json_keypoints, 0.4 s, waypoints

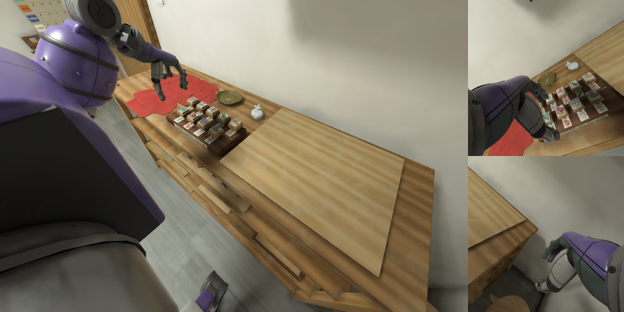R 551 -371 951, 0 0 -100, 99 17 0, 46, tips 15 16 124, 23 77 125, 6 77 125, -10 40 66. L 398 504 987, 1 1 -100, -99 -12 -1, 70, tips 15 -4 124, 23 -90 126, 7 -89 125, -10 -40 66. Base. Head 41 50. Camera 165 50 1230, 49 42 -77, 65 -76 0
{"right": {"points": [550.9, -371.0, 1071.2, 517.9, -376.7, 951.3, 583.2, -365.4, 951.2], "thumb": [14.7, 15.8, 124.3], "index": [23.3, 76.7, 125.4], "middle": [6.0, 77.3, 125.4], "ring": [-9.8, 40.1, 65.6]}, "left": {"points": [396.8, 503.6, 1106.6, 353.0, 499.0, 986.3, 442.3, 509.9, 986.9], "thumb": [15.1, -4.4, 124.4], "index": [23.4, -89.5, 125.7], "middle": [6.8, -89.2, 125.3], "ring": [-9.9, -40.4, 65.7]}, "base": [0.0, 0.0, 0.000], "head": [0.714, 0.874]}

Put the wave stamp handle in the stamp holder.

{"right": {"points": [550.7, -370.9, 1071.5, 517.5, -376.3, 951.6, 583.4, -365.1, 951.5], "thumb": [14.9, 15.9, 124.3], "index": [23.1, 76.0, 125.4], "middle": [5.9, 76.5, 125.4], "ring": [-9.8, 40.1, 65.7]}, "left": {"points": [391.3, 496.2, 1112.6, 346.8, 490.4, 992.6, 435.8, 502.2, 992.6], "thumb": [15.2, -4.5, 124.4], "middle": [6.8, -89.4, 125.3], "ring": [-9.9, -40.5, 64.9]}}
